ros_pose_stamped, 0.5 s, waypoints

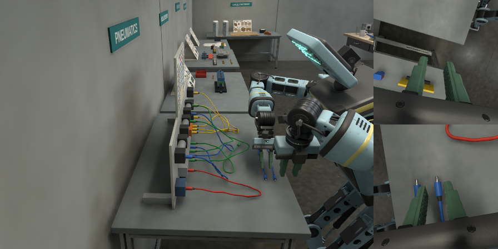R 386 33 61, 0 51 -86, 100 1 1, 26. L 409 413 276, 2 -25 -97, -100 -5 0, 26. Base. Camera 655 1172 761, 6 -91 -40, -100 -6 -2
right_pose: {position: {x: 0.3856, y: 0.0333, z: 0.0606}, orientation: {x: -0.679, y: -0.686, z: -0.188, w: 0.184}}
right_gripper: {position: 0.0256}
left_pose: {position: {x: 0.4088, y: 0.4131, z: 0.2759}, orientation: {x: 0.719, y: -0.684, z: 0.093, w: 0.086}}
left_gripper: {position: 0.0263}
base: {forward: 0.0000, left: 0.0000, turn_left: 0.000}

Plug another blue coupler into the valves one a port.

right_pose: {position: {x: 0.3851, y: 0.0326, z: 0.0139}, orientation: {x: -0.701, y: -0.663, z: -0.192, w: 0.179}}
left_pose: {position: {x: 0.4088, y: 0.4132, z: 0.2761}, orientation: {x: 0.719, y: -0.684, z: 0.093, w: 0.086}}
base: {forward: 0.0002, left: 0.0000, turn_left: 0.000}
